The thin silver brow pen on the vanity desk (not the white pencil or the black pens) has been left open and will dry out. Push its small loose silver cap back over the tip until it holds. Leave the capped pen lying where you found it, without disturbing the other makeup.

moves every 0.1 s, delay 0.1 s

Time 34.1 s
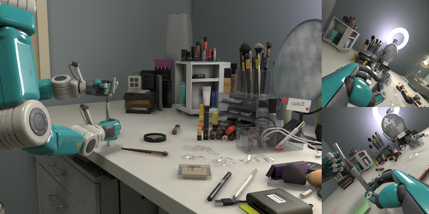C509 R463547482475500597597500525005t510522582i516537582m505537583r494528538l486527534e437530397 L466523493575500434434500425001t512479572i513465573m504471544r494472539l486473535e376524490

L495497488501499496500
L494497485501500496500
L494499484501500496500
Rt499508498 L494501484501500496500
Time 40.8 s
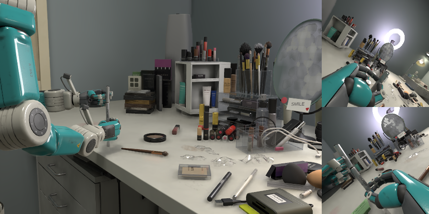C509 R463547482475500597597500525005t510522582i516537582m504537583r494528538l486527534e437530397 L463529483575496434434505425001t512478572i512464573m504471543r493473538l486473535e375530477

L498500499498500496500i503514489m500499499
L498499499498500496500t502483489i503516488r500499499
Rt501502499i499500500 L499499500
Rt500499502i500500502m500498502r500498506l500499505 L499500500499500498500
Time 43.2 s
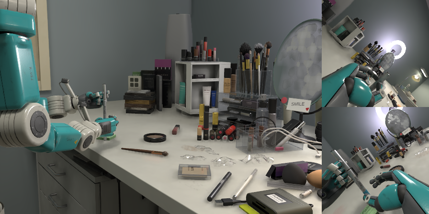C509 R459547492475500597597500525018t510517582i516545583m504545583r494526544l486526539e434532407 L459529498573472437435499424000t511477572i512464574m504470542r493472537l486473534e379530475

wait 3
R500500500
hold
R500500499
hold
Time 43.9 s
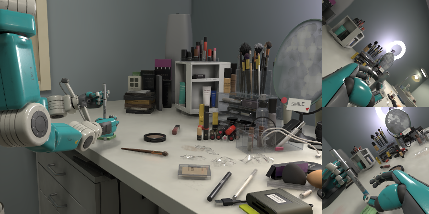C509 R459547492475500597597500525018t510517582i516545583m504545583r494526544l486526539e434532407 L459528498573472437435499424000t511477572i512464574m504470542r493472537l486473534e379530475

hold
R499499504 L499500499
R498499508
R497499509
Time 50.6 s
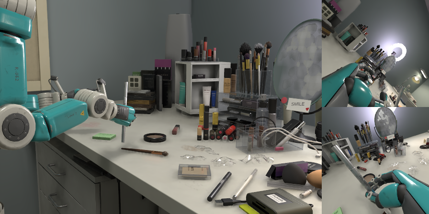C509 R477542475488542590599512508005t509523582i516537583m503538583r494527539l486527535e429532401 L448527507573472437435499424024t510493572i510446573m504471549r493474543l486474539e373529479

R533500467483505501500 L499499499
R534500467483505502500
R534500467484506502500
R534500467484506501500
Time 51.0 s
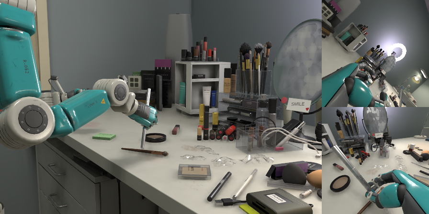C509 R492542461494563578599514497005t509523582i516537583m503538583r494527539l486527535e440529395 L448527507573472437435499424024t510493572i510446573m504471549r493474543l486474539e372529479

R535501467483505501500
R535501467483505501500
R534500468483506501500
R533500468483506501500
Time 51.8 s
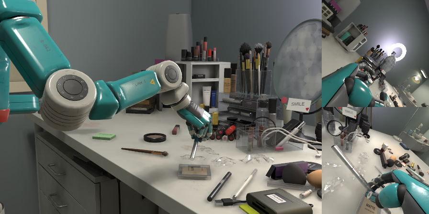C509 R522545434500592540596511474005t509523582i516537583m503538583r494527539l486527535e460518391 L448527507573472437435499424024t510493572i510446573m504471549r493474543l486474539e372529479

R526514475483506501500
R523517477483506501500
R520519479483505501500
R519519481483505501500
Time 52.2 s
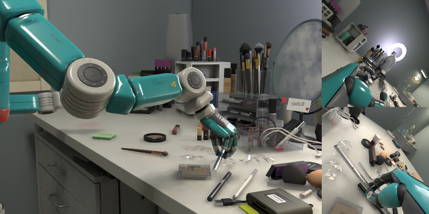C509 R533551423501599516593505464005t510523582i515537583m503538583r494528538l486527535e467514396 L448527507573472437435499424024t510493572i510446573m504471549r493474543l486474539e372529479

R514518485486505501500
R506515491492503500500
R500512497
R498509499
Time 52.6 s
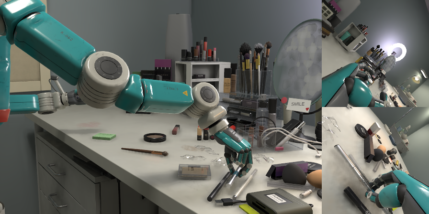C509 R538559417500600500591500459005t510523582i515537583m503538583r494528538l486527535e472511406 L448527507573472437435499424024t510493572i510446573m504471549r493474543l486474539e372529479

R497506499
R497504500
R498502500t500510497
hold
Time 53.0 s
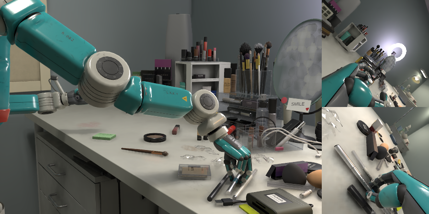C509 R538562417500600500591500459005t510522582i515537583m503537583r494528538l486527535e472511408 L448527507573472437435499424024t510493572i510446573m504471549r493474543l486474539e372529479

hold
Rt500509498i500496499
Rt500504499i500498499m500498499
Rt500499500i500501500m500501500
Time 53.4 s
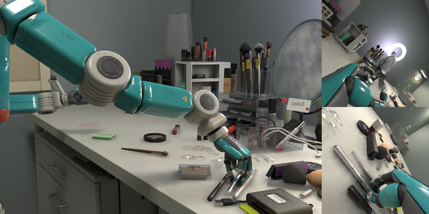C509 R539562417500600500591500459005t509522583i516537583m503537583r494528538l486527535e472511409 L448527507573472437435499424024t510493572i510446573m504471549r493474543l486474539e372529479

Rt500497500i500503500m500503500
Rt500496500i500505500m500505500
hold
hold
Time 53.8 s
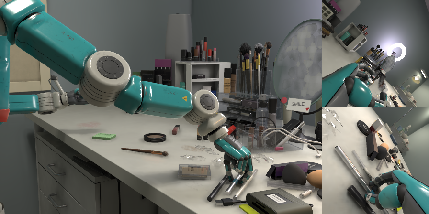C509 R539562417500600500591500459011t509519583i516541583m503540582r494528538l486527535e472511409 L448527507573472437435499424024t510493572i510446573m504471549r493474543l486474539e372529479

hold
Rm500502501
hold
Rt500499500
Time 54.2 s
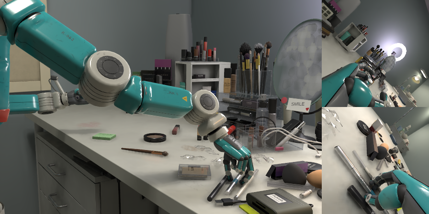C509 R539562417500600500591500459014t509518582i516543583m503541583r494528538l486527535e472511409 L448527507573472437435499424024t510493572i510446573m504471549r493474543l486474539e372529479

hold
R498498500m499502501
R498495500t500501500
R498490499t500501500
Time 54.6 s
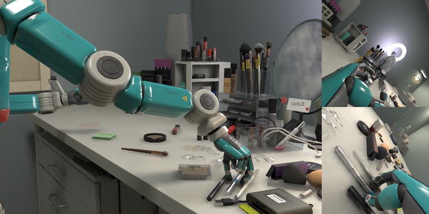C509 R539562418500600500591500459015t509517583i516543583m503543583r494528538l486527535e472511408 L448527507573472437435499424024t510493572i510446573m504471549r493474543l486474539e372529479

R497482499m501500499r500500501l500500501
R497475499t501501500
R495474494r500498503l501498502
R492479488m501500500l500499502
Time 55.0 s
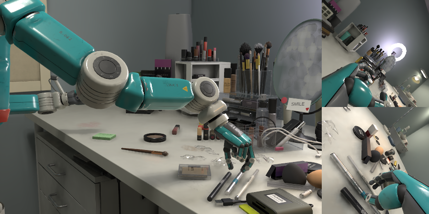C509 R538554417500600500591500459014t509518583i516543583m503543583r494528539l486527536e472511404 L448527507573472437435499424024t510493572i510446573m504471549r493474543l486474539e372529479

R490483483r500499502l500499502
R490484482r500500501e496494477
R490483482r500500501l500500501
R490484482r500500502l500500501
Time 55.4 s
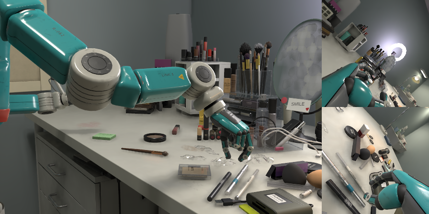C509 R535547410500600500591500459014t510519583i516543583m504543583r494526542l486526538e470510394 L448527507573472437435499424024t510493572i510446573m504471549r493474543l486474539e372529479

R493488487
hold
R498498499
hold
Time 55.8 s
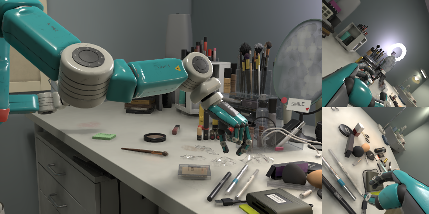C509 R533543406500600500591500459014t510519583i516543583m504543583r494526543l486526539e468507388 L448527507573472437435499424024t510493572i510446573m504471549r493474543l486474539e372529479

hold
hold
hold
R497499500
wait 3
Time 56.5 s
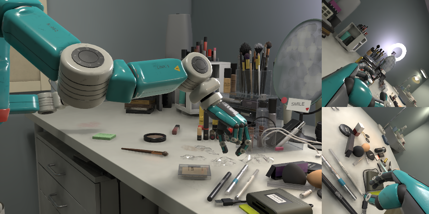C509 R533543406500600500591500459014t510519583i516543583m504543583r494526543l486526539e468508388 L448527507573472437435499424024t510493572i510446573m504471549r493474543l486474539e372529479

hold
hold
hold
hold
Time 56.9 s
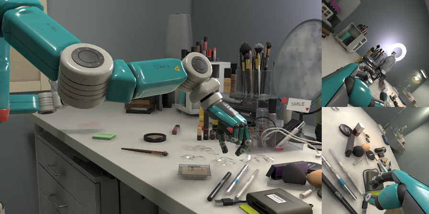C509 R533543406500600500591500459014t510519583i516543583m504543583r494526543l486526539e468508388 L448527507573472437435499424024t510493572i510446573m504471549r493474543l486474539e372529479

hold
hold
hold
hold
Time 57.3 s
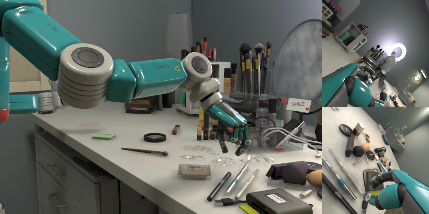C509 R533543406500600500591500459014t510519583i516543583m504543583r494526543l486526539e468508388 L448527507573472437435499424024t510493572i510446573m504471549r493474543l486474539e372529479

done
